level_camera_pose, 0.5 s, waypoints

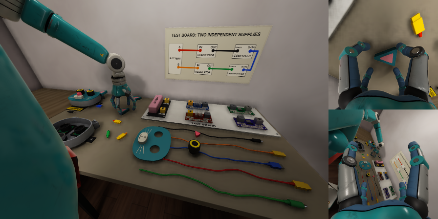R 230 -144 -21, -68 18 71, 74 11 67, 126, tips 0 -73 123, 72 0 123, 0 72 123, -72 0 123. L -202 286 488, 0 100 0, -13 0 -99, 77, tips 0 45 124, 45 0 123, 0 -45 123, -45 0 123. Base. Head 46 31. Camera 309, 0 52 85, 100 0 0
R557464245432518571574511567126t500500500i500500500m500500500r500500500 L450571372500600500487500401077t500500500i500500500m500500500r500500500 B500500500 E500500

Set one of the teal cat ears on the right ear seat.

L450573372500600500487500401072t500496500i496500500m500504500r504500500 E501500
